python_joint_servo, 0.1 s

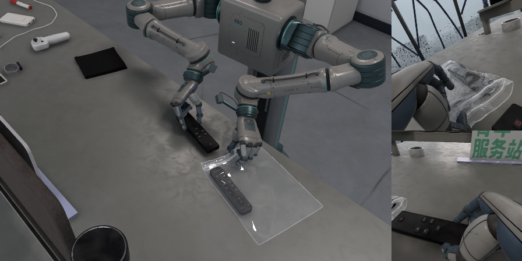R joints 91 34 89 120 19 85 -78, 518 74 31, 18 56 -81, 94 -33 -2, 18, tips 17 20 122, 18 73 123, 7 32 70, -8 29 64, -17 31 56. L joints 127 63 46 129 7 100 -80, 549 269 20, 46 1 -89, -56 -78 -29, 22, tips 16 -19 106, 17 -77 105, 6 -36 87, -8 -31 78, -18 -32 71. Torso joints 578. Camera 1231 681 908, -55 -46 -70, -65 76 2
right.servo_j([1.589, 0.592, 1.548, 2.091, 0.329, 1.484, -1.369])
right.gripper.move(0.018)
right.move_thumb(0.017, 0.020, 0.122)
right.move_index(0.018, 0.073, 0.123)
right.move_middle(0.007, 0.032, 0.070)
right.move_ring(-0.008, 0.029, 0.064)
right.move_little(-0.017, 0.031, 0.056)
left.servo_j([2.212, 1.104, 0.805, 2.260, 0.118, 1.750, -1.392])
left.gripper.move(0.022)
left.move_thumb(0.016, -0.019, 0.106)
left.move_index(0.017, -0.077, 0.105)
left.move_middle(0.006, -0.036, 0.087)
left.move_ring(-0.008, -0.031, 0.078)
left.move_little(-0.018, -0.032, 0.071)
torso.move(0.578)

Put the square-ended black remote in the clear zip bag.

right.servo_j([1.604, 0.541, 1.536, 2.057, 0.324, 1.510, -1.366])
right.gripper.move(0.002)
right.move_thumb(0.021, 0.056, 0.108)
right.move_index(0.020, 0.036, 0.111)
right.move_ring(-0.008, 0.028, 0.062)
left.move_ring(-0.008, -0.031, 0.077)
